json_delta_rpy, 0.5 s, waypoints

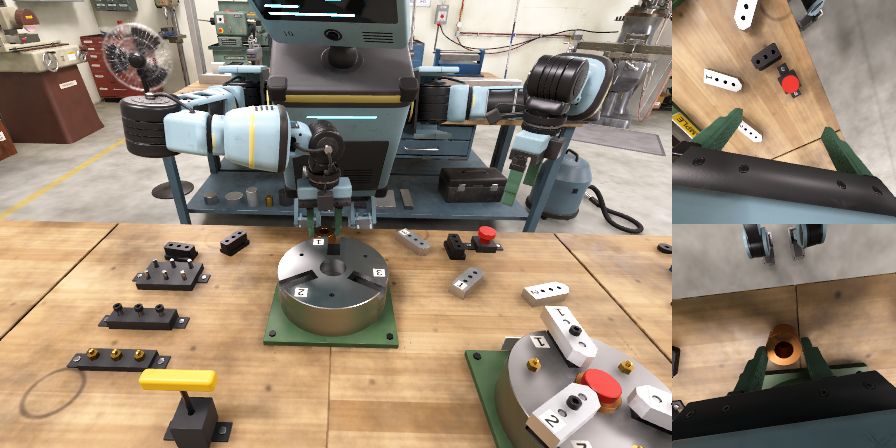R 363 -47 44, -1 0 -100, -5 100 0, 47. L 411 347 170, -1 0 -100, -70 72 1, 110. Base. Camera 1016 -58 480, -84 5 -54, 5 100 2

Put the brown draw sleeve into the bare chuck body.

{"right": {"position": {"x": 14.7, "y": 1.0, "z": 70.2}, "rotation": {"roll": 0.1, "pitch": 0.0, "yaw": -0.1}, "grip": 0.34}, "left": {"position": {"x": 0.2, "y": 0.0, "z": -0.1}}, "base": {"forward": -0.1, "left": 0.2, "turn_left": 0.0}}
